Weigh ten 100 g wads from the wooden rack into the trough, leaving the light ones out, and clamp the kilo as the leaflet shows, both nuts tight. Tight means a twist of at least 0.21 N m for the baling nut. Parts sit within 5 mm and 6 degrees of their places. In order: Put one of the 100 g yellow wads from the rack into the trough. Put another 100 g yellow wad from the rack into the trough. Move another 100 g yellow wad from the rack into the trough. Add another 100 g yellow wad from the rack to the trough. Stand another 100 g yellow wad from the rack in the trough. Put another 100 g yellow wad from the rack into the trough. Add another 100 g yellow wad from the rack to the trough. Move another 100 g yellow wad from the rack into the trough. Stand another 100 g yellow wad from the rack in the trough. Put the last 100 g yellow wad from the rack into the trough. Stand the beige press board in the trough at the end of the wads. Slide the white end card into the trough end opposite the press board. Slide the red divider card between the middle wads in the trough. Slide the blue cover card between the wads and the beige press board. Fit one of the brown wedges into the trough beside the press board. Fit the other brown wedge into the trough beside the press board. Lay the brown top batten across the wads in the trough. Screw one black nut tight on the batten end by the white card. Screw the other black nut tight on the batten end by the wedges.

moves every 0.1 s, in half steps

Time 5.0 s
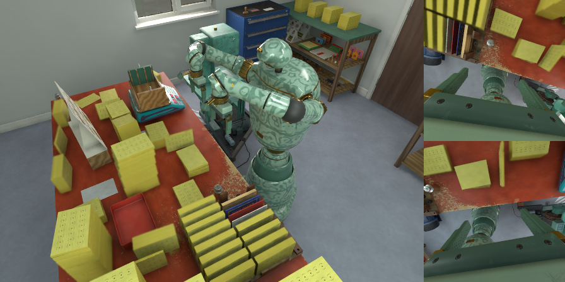C543 R474696548500600499448501586110e476660618 L503681467500600500449500586110e568643438

R502498501 L502498501
R502494501 L502494501
R502480501e508474503 L504480501e501488503
R504462501e513454505 L504462501e506468508
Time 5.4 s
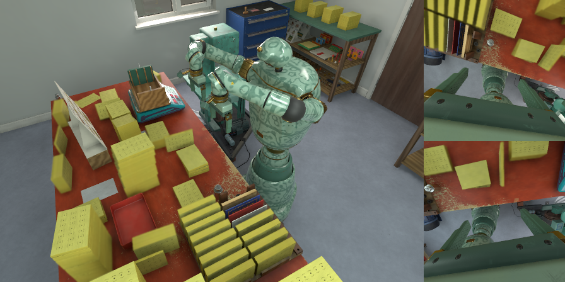C543 R474693548500600499448501586110e477657618 L503678467500600500449500586110e568642439

R506448502499500502500e516444503 L503448503499500502500e507450515
R503452503e512448502 L503452503e507450515
R499458502e510452501 L502458501e506454513
R498462499e510456501 L499462497e505458510
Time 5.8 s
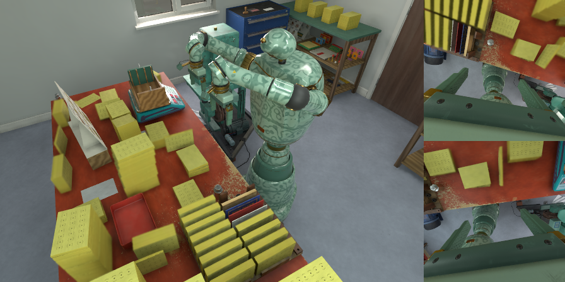C543 R475684548499600499448500586110e480646619 L504669467500600500449500586110e569631442

R501462498e508456501 L499462497e503460510
R501464498e508454501 L500464500e501462509
R500472500e508458501 L500472500500500500500e501466504
R498486499500500500500e504476501 Le499482502
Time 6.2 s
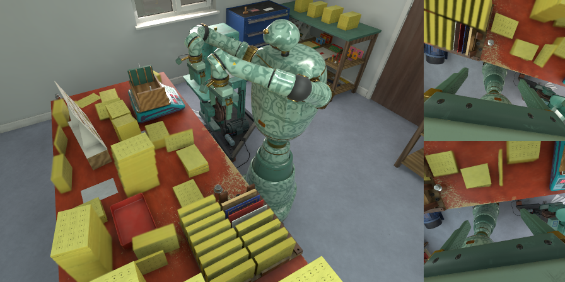C543 R475676548499600499448501586110e481636619 L503661467500600500449500586110e570623444

hold
hold
hold
hold
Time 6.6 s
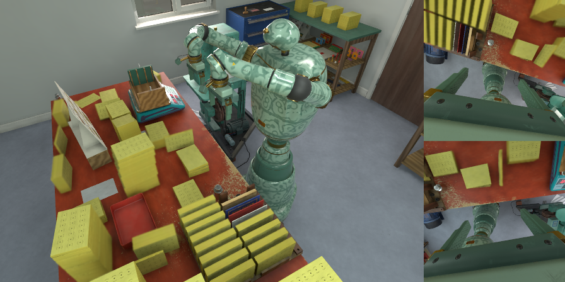C543 R474676547500600499448501586110e481636619 L503662467500600500449500586110e570623444

hold
R502500501
R503502497499502497500
R508502494497504497500
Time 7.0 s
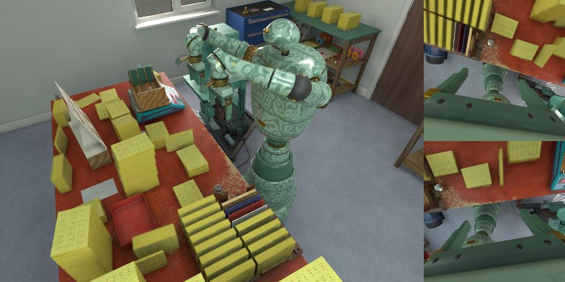C543 R475677547501600498449502586110e481636619 L503662467500600500449500586110e570623444

R511504491494508494500e501498503
R517506489492510493500e501502504
R520506484491514490500e499506504
R526508479489516488500e497508501
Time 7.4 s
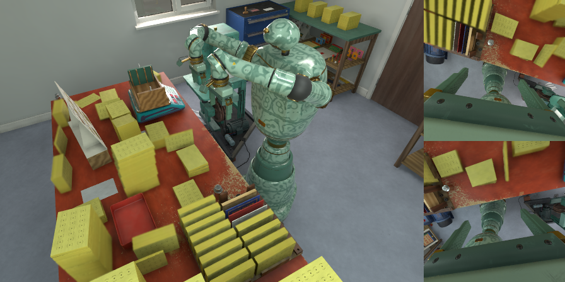C543 R478678544507599492457510590110e481637619 L503662467500600500449500586110e570623444

R530510474489520483500e499506504 L500498500
R535508472486524480500e499508504
R541506468485528476500e498510506
R546504465485530471500e497512508
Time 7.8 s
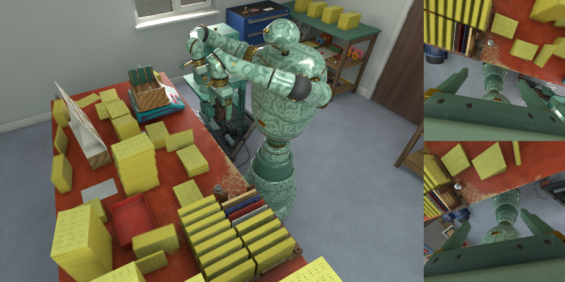C543 R486680537520596480478524594110e481638620 L503662467500600500449500586110e570623444

R551500463484536467500e497514508
R554494459486540461500e497514508
R557488456487544453500e497516508
R560480455489548447500e499514510
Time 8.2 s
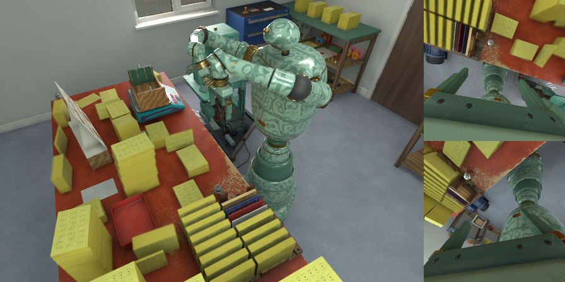C543 R498678528538584462517534592110e480641621 L503662467500600500449500586110e570623444

R560474455493552440500e498518512
R556466454496554433500e499516510
R550456452500556426500e498518512
R542450453505558419500e499518510
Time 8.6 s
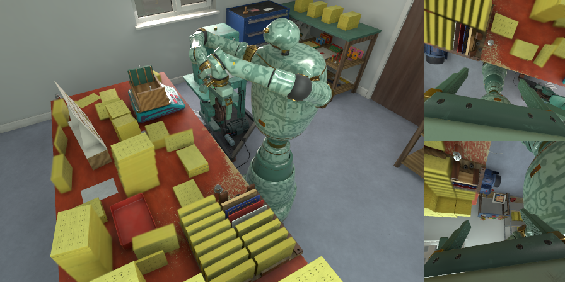C543 R509671518556559442565513575110e480644622 L503662467500600500449500586110e570622444

R533446454509560412500e499520515
R518442455514560405500e499520515
R504442459518558400500
R487444459522558393500
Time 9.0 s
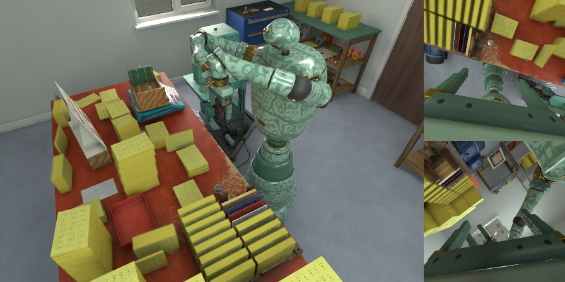C543 R511659509556526421578451539110e480647624 L503662467500600500449500586110e570622444

R469450460523558390500
R452458462525558384500
R433470466526558382500
R419486472527560380500
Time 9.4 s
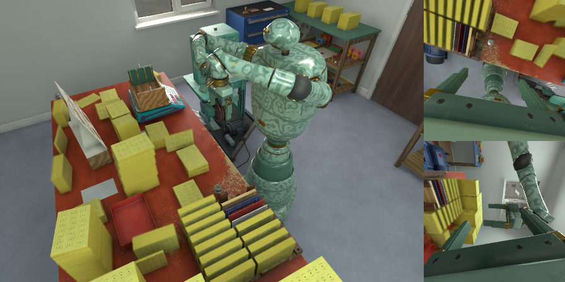C543 R502651501534506406529404504110e480649625 L503662467500600500449500586110e570622444

R412506480527560380500
R408528491524562381500
R408548502523564383500
R414566517522566387500e502496501
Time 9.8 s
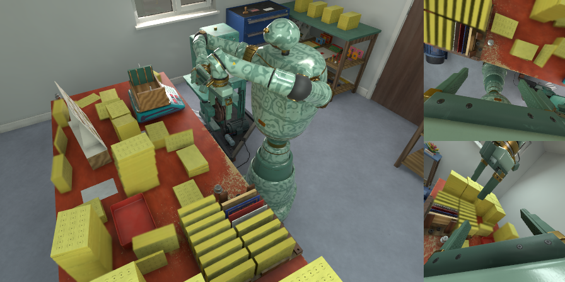C543 R482657499495510401442419494110e480649626 L503662467500600500449500586110e570622444

R424578531522566393500e504490501
R439586542522568400500e503488503
R452594553521568408500e502494501
R465594564521570414500e503490499
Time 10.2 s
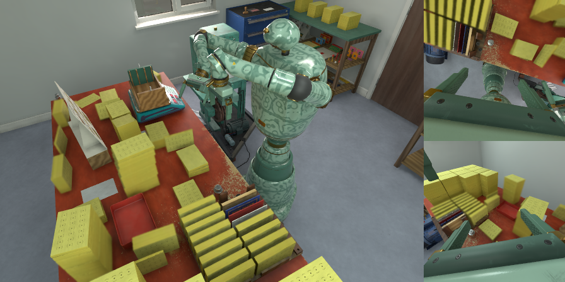C543 R467678510465544417406487533110e481647627 L503662467500600500449500586110e570622444

R479592573522570423500e503488499
R492588578524568432500e501492496
R502578581525566441500e501494498
R510570582524562449500e501496498
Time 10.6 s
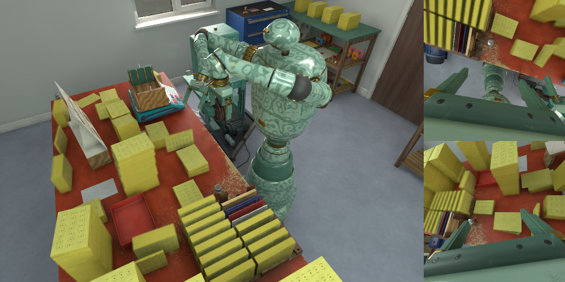C543 R466696526460574446436519574110e481646628 L503662467500600500449500586110e570623444

R516560582523558457500e501496496
R521550579525554464500e501490498
R525540574526550469500e499492496
R525532568524546474500e499494496
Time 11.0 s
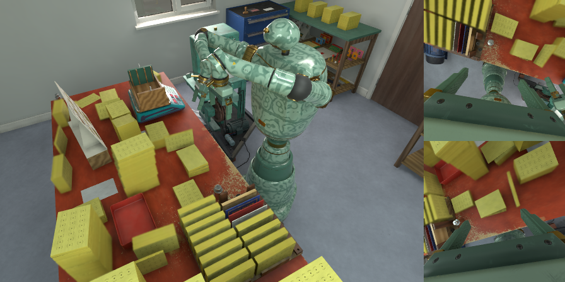C543 R471706543466590475475517595110e482645628 L503662467500600500449500586110e570622444

R523524561522540480500e499498497
R522518554519534483500
R520514547517528487500
R518510540516522491500e500494500
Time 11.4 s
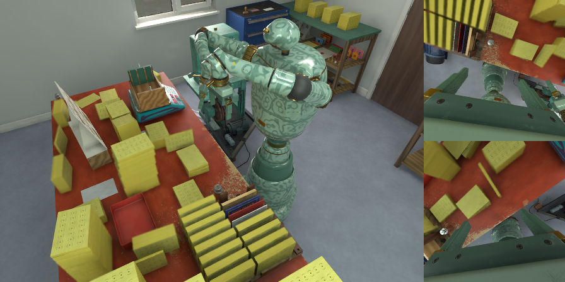C543 R475710554472596494500506600110e482645628 L503662467500600500449500586110e570622444

R515506531513518494500e499500497
R511504523508514494500
R507502515506508496500
R504500508
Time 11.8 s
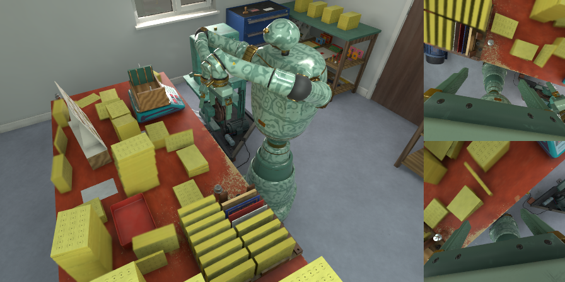C543 R477711558475597501508501600110e482644628 L503662467500600500449500586110e570623444

hold
hold
L526522486497500503500
L555544470495500509500
L566552462494498513500
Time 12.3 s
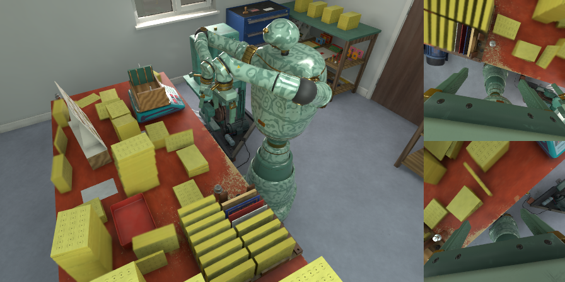C543 R477711558476597502508500600110e482644628 L506665465498600498449501586110e576625437

L566552462494498513500
L563552465494500511500
L562550467495500509500
L565552465493500508500
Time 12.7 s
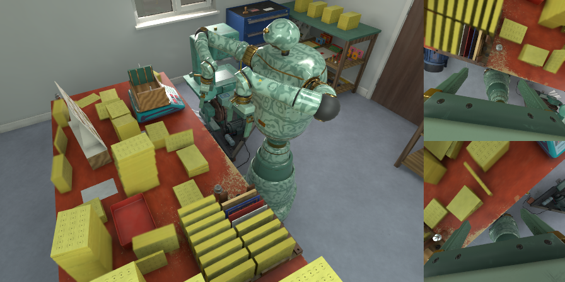C543 R477711558476597502508500600110e482644628 L522678456488599493449500586110e592633425

R502498501 L566552463492500510500
L564550463494498511500
L560548468495498509500
L536530481496500505500
